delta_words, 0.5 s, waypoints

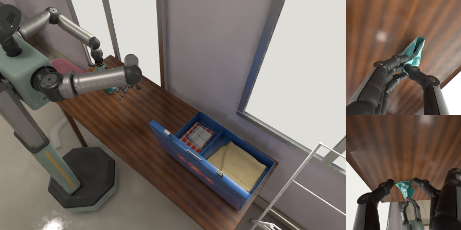R -300 1282 1182, -24 95 19, -65 -1 -76, 40, tips 0 -30 145, 23 98 133, 0 28 146, -23 99 132. L -492 1336 1319, 1 100 0, 36 0 93, 0, tips 0 11 144, 23 2 144, 0 -7 147, -23 4 144. Base. Camera 1452, 0 80 60, 100 0 0

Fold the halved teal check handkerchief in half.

R right 0 open 1t500500500i500505495m500500500r500504496 L right 4 up 28 away 21 tipnear 2 cw 5 tipright 3t500490495i500501500m500509497r500500499 B500500500
